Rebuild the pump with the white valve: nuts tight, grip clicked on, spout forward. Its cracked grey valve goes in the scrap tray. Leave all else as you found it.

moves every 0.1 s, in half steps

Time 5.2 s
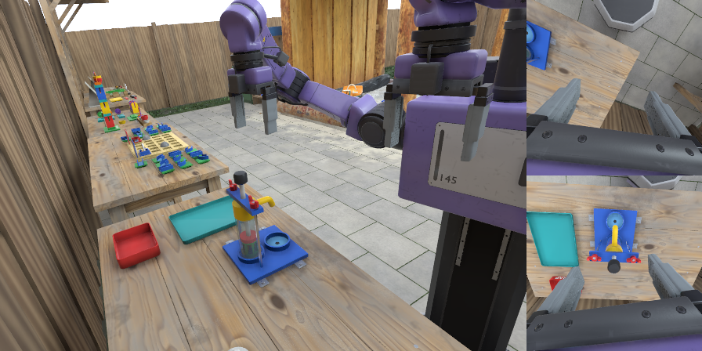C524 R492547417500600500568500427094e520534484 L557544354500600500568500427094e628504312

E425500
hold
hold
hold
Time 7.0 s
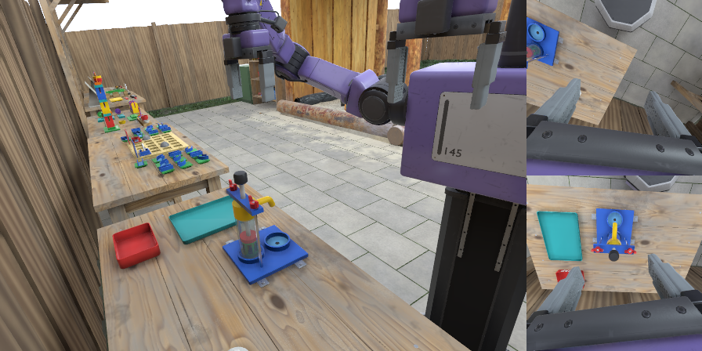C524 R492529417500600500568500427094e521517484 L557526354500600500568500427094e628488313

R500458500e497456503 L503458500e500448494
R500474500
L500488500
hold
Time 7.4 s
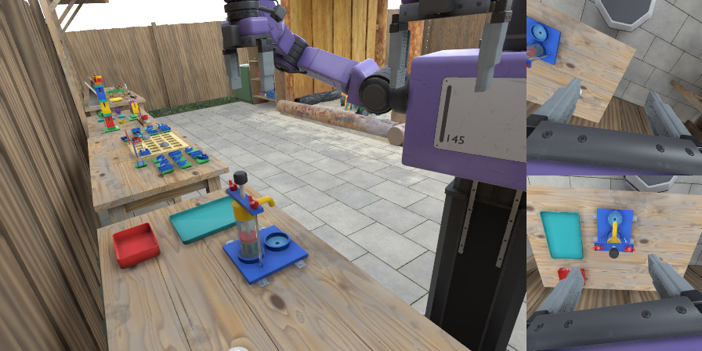C524 R492525417500600500568500427094e520512484 L557521354500600500568500427094e628482312

hold
hold
hold
hold
B500500496
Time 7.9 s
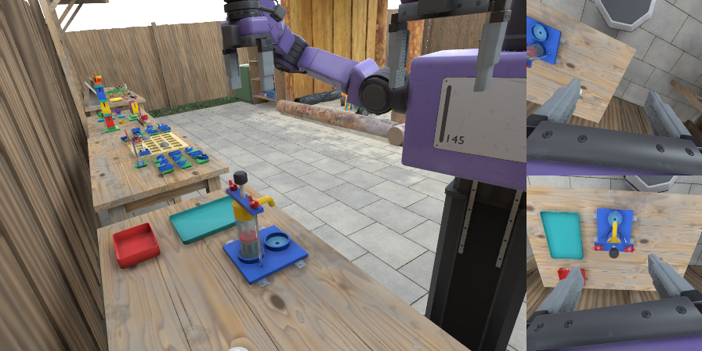C524 R492525417500600500568500427094e520512484 L557521354500600500568500427094e628482312

B500500489
B500500480
R500500503 B500500472
L500500503 B500500464
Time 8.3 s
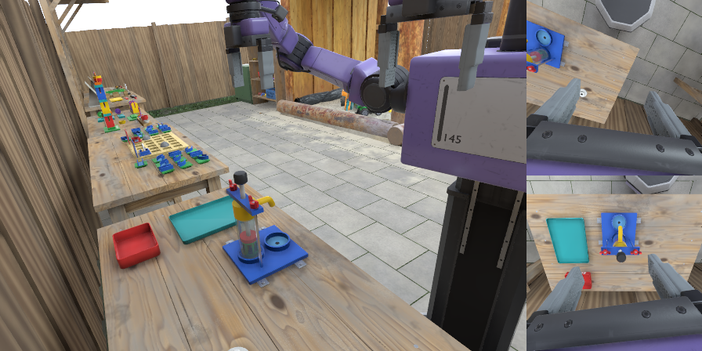C524 R493525425500600500564500423094e524511489 L554521358500600500563500423094e623482313

B500500457
B500500450
R502500501 B500500444
B500500438
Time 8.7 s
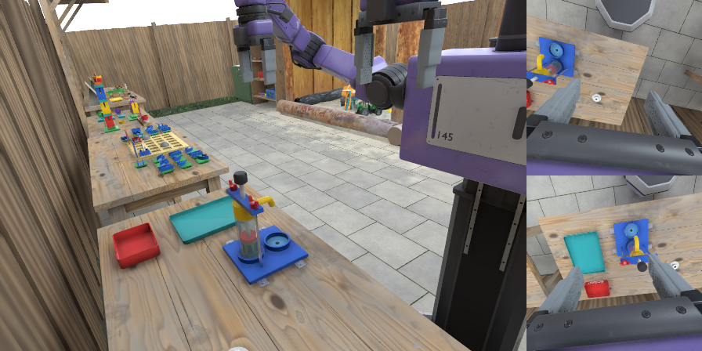C524 R497525445500600500552500414094e536512503 L547521370500600500551500414094e610482314

B500500433
B500500428
B500500423
B500500419
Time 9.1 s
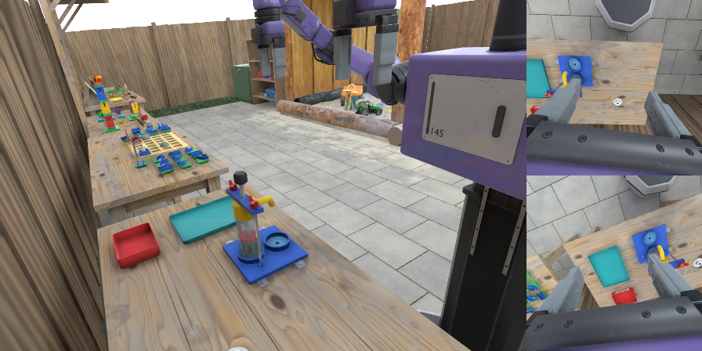C524 R508525472500600500532500405094e558512520 L541521388500600500532500405094e592482320

B500500416
L501498503 B500500414
B500500413
B500500412
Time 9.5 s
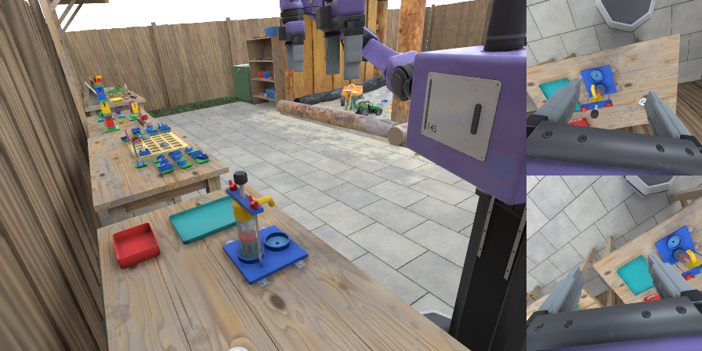C524 R527525500500600500508500400094e587512534 L538521410500600500508500400094e571482331

B500500411
B500500412
B500500413
B500500415
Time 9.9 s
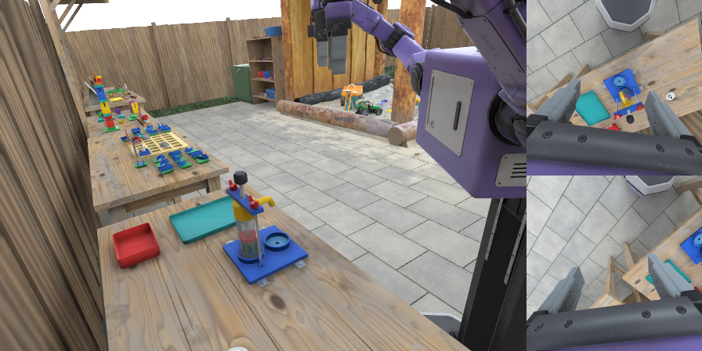C524 R553525522500600500483500401094e619512540 L542521432500600500483500401094e554482348

L500500498 B500500418
B500500422
B500500426
B500500430
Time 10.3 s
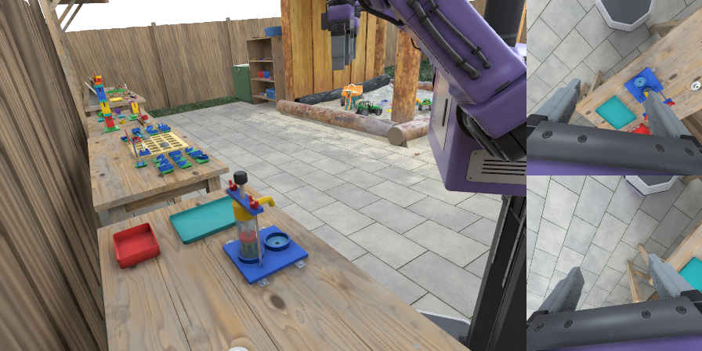C524 R580525536500600500462500408094e650512539 L549521451500600500462500408094e542482366

B500500435
B500500441
L499500498 B500500448
B500500455
